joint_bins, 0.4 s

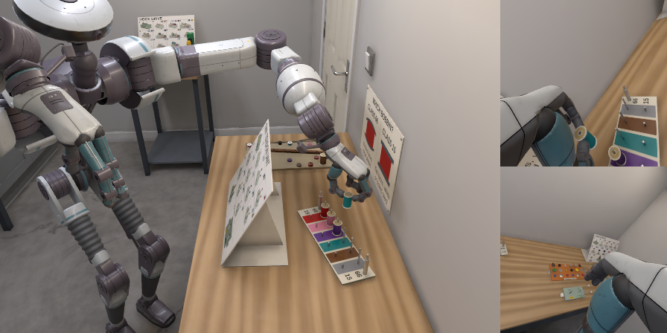R joints 113 60 -45 119 -105 105 -131, 637 -292 1270, 0 0 -100, 100 0 0, 119, tips 21 -14 152, 30 130 154, 6 130 155. L joints 125 59 -107 100 55 -54 64, 833 346 927, 5 0 -100, -99 -14 -5, 11, tips 24 -36 133, 26 -78 135, 9 -55 78. Torso joints 418. Base. Camera 1231 -547 1643, -56 64 -53, 77 64 -4

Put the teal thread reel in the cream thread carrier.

129 127 128 128 128 129 128 255 128 128 128 128 128 128 128 128 128 121 106 130 119 119 116 156 0 128 128 128 128 128 128 128 128 128 127 128 128 128
